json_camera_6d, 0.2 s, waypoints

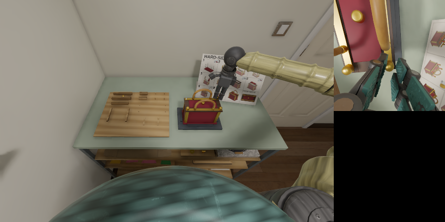R 297 -92 780, 0 63 78, 39 -72 58, 18. Base. Head -10 51. Camera 726, 0 -63 -78
{"arm": {"position": [0.297, -0.092, 0.780], "rotation": [-0.922, -0.300, 0.244, 0.386, -0.716, 0.582], "gripper": 0.018}, "base": [0.000, 0.000, 0.000], "head": [-0.173, 0.889]}

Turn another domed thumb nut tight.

{"arm": {"position": [0.298, -0.094, 0.778], "rotation": [-0.999, -0.037, 0.030, 0.048, -0.775, 0.631], "gripper": 0.018}, "base": [0.000, 0.000, 0.000], "head": [-0.173, 0.889]}
